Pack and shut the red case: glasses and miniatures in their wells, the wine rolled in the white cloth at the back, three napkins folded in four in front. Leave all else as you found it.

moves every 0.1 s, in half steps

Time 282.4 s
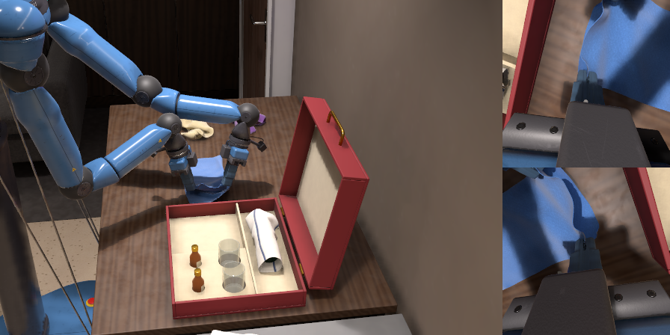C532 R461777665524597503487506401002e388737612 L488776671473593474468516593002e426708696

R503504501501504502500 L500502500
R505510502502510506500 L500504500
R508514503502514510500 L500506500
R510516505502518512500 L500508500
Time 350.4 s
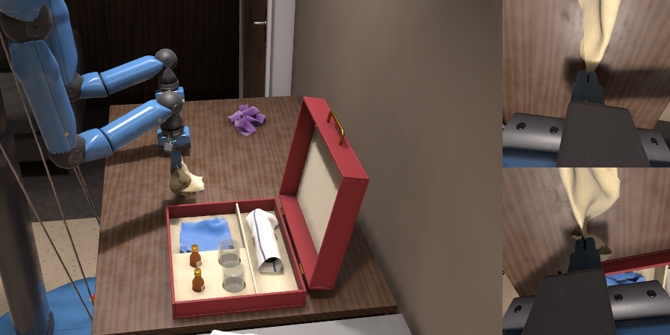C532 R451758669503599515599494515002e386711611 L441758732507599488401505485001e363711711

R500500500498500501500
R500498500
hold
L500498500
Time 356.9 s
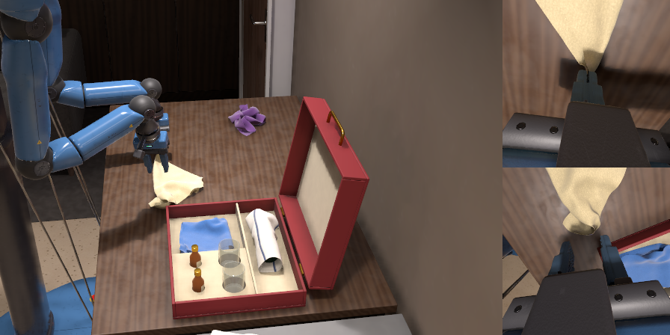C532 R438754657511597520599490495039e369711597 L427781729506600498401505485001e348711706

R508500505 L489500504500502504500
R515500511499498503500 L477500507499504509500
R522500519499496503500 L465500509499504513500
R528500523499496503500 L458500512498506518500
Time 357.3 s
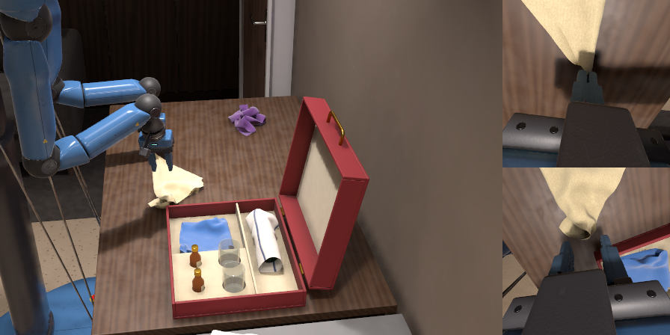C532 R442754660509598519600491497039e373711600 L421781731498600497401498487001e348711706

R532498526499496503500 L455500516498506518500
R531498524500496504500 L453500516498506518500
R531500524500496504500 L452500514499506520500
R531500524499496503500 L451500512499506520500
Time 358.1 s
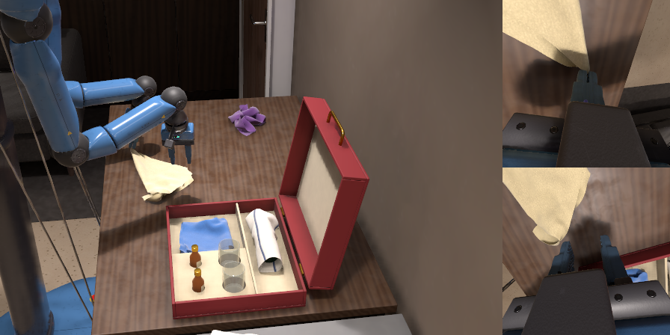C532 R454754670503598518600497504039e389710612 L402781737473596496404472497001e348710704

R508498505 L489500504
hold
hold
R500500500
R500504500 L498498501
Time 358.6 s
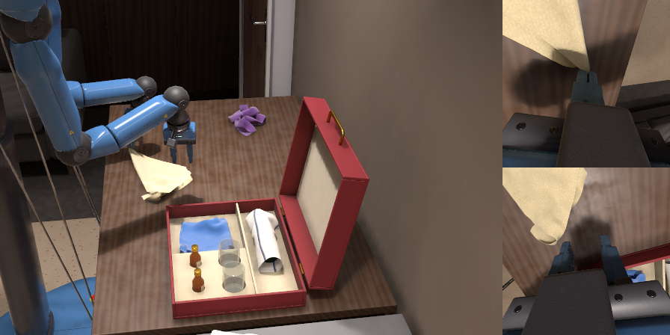C532 R455754670502598518600497504039e390710613 L401781737471596496404471497001e348710704

R500512500e500514500 Le497512499
R498522501e500526500 L500498500e497524499
R498528501e500532500 Le497532499
R500532500e500534500 Le497532499
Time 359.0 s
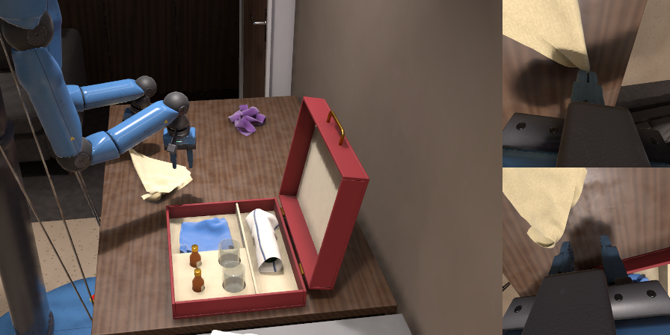C532 R455760670502598518600497504039e390715613 L401781737471596496404471497001e347715703

R500534500e500536500 Le499536498
R500534500e500536500 Le500536500
R500530500e500532500 L500500500e500532500
R500526500e500526500 Le500528500
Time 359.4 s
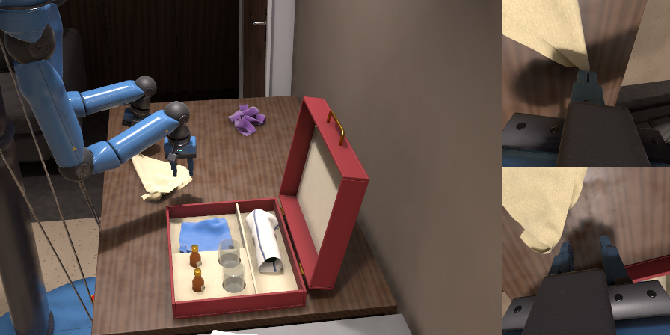C532 R455767670502598518600497504039e390722613 L401781737471596496404471497001e347722703

R500520500e500520500 L500502500e503520501
R500512500e500512500 Le503512501
hold
hold
hold
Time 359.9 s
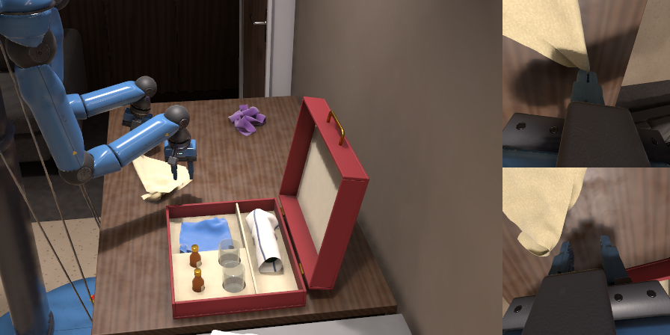C532 R455769670502598518600497504039e390725613 L401781737471596496404471497001e347725703

hold
R500500511500492500500
R498500522497484499500
R496502534495476498500
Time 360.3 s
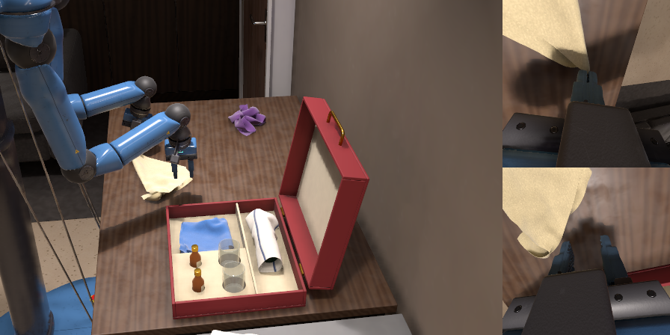C532 R454769674502599517599496512039e391725614 L401781737471596496404471497001e347725703

R493502543495470498500
R494502545497468497500
R494502545495468498500
R494502545495466498500
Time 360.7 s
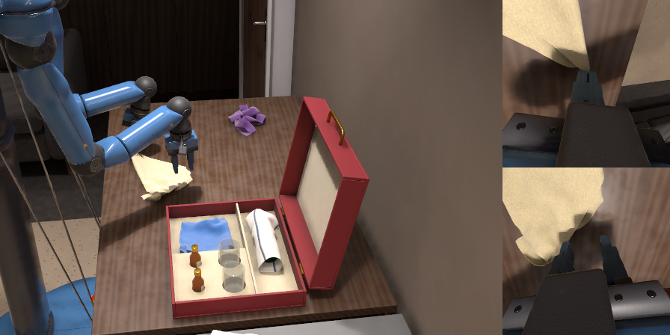C532 R453770684500599513593496536039e396723620 L401781737471596496404471497001e347725703

R496502545497466497500
R496502545497468497500
R494500545495468498500
R494502545495468498500
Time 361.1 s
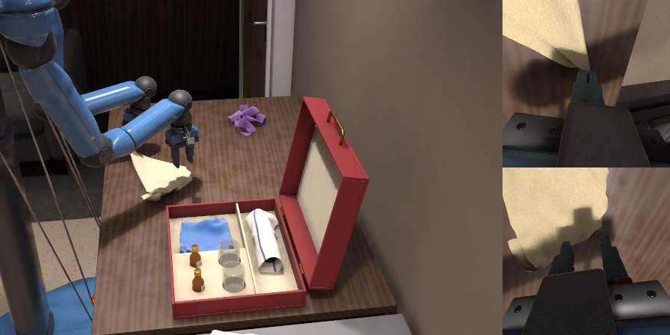C532 R452771694499600509581496559039e399720628 L401781737471596496404471497001e347725703

R496502545495468498500
R496502545495468498500
R496502545495466498497
R494502545497466497500
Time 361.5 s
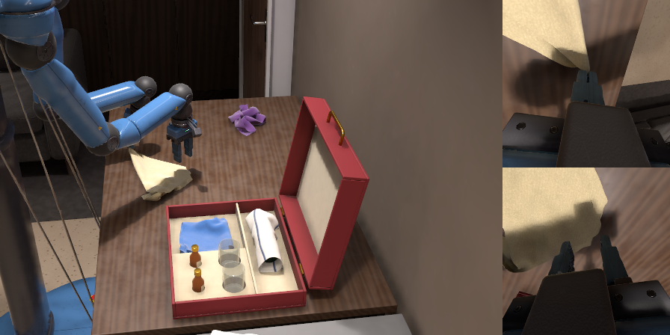C532 R451771702499600505566497575039e403716636 L401781737471596496404471497001e347725703

R496500545497468497500
R496500545495468498500
R496502545495468498500
R497502536497476499500
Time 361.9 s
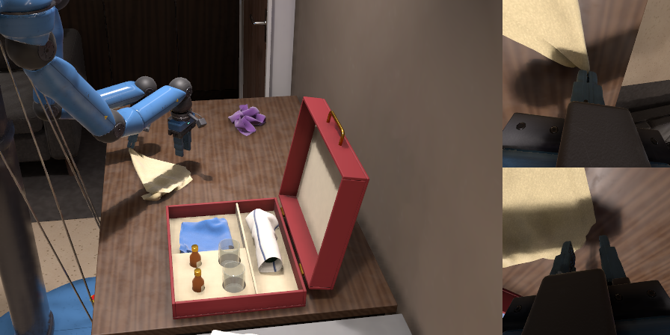C532 R450772713500600500543500590036e406711646 L401781737471596496404471497001e347725703

R496500523499484498500
R499498509499492498500
R501498502
hold
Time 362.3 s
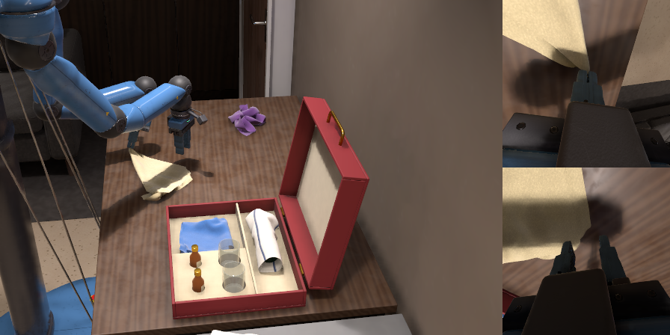C532 R450772715500600500538500593036e406709648 L401781737471596496404471497001e347725703

hold
R497508503
R493518505498500501500
R490524506496500501500
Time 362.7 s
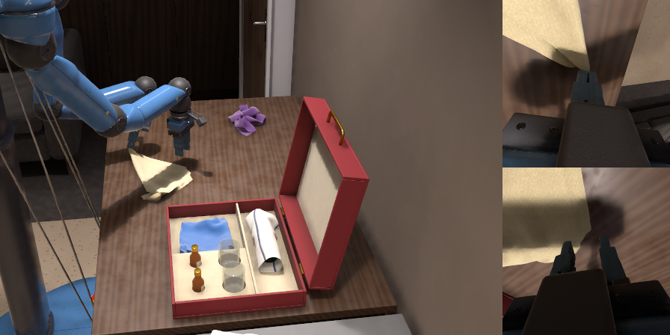C532 R449774716500600499538501593036e406709649 L401781737471596496404471497001e347725703

R487530510494500502500
R487532510494500502500
R488532509496500501500
R490534506
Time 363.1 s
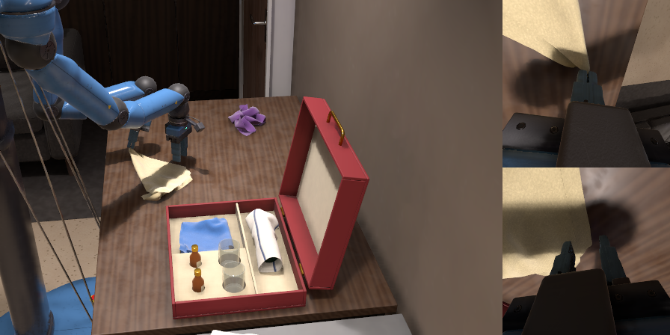C532 R446782718498600495538505592036e407705653 L401781737471596496404471497001e347725703

R493534505498500501500
R496528501
R498516501
R499508498
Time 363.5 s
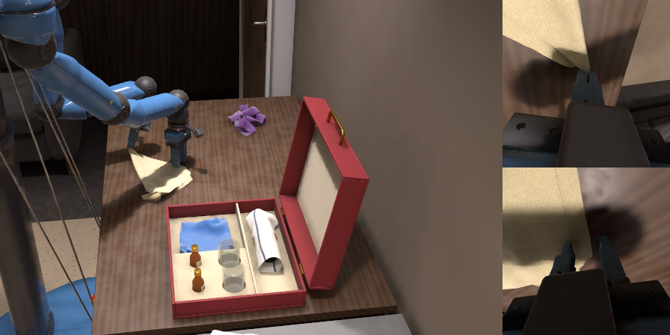C532 R445787718498600494538506592036e408703656 L401781737471596496404471497001e347725703

R500502500
hold
hold
R500502500
R500504500
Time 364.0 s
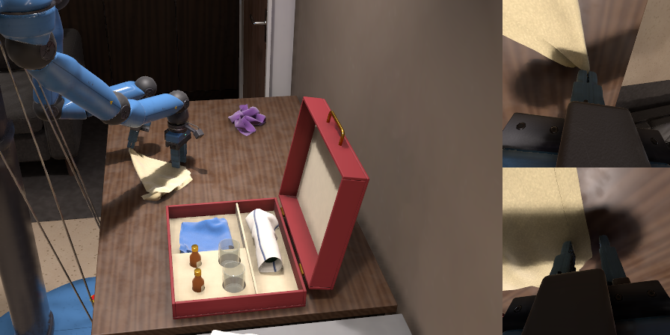C532 R446788718498600495538506592036e408703656 L401781737471596496404471497001e347725703

R500504500
R500506500
R500506500
R500506500
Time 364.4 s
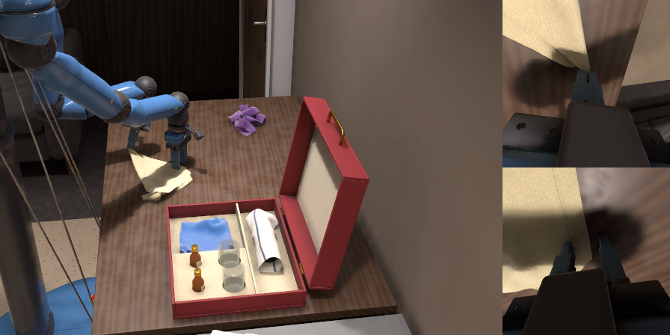C532 R446789718498600495538506592036e409702657 L401781737471596496404471497001e347725703

R500506500
R500506500
L500500500
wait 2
R499506498498500501497
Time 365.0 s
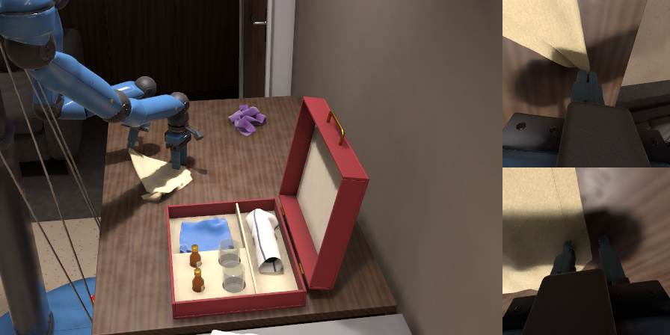C532 R446789719498600495538505592035e409701657 L401781737471596496404471497001e347725703

R499508496498500501492
hold
R498508494500500500487
R497508493
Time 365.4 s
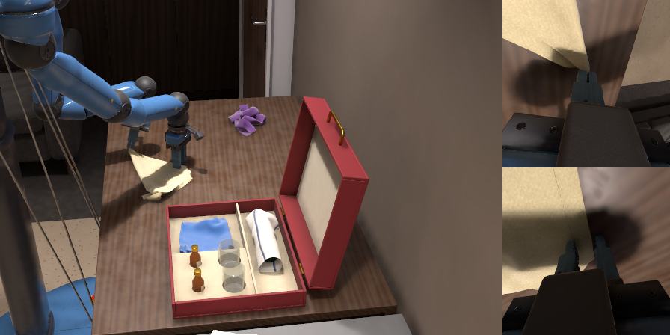C532 R446789719498600495538505592026e409702657 L401781737471596496404471497001e347725703

R496506491498500501495
R496506491
R496506491498500501494
hold
